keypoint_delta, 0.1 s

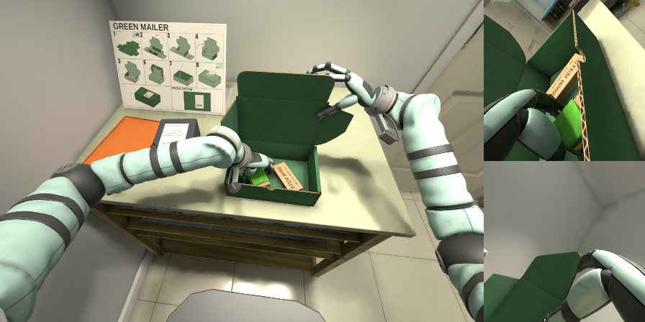R 164 272 397, -86 45 24, -39 -88 26, 81, tips 15 -11 103, 17 88 105, 3 89 105. L 34 495 329, -4 99 10, -92 0 -40, 64, tips 12 -1 105, 18 -81 105, 3 -76 105. Base. Head 7 43. Camera 1329, -2 79 61, 100 2 0

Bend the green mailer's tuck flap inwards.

R500503495500496515497493494t497501500i500502500m500499500 L498510501513501505486501493t501489500i500506501m500502500 B500500500
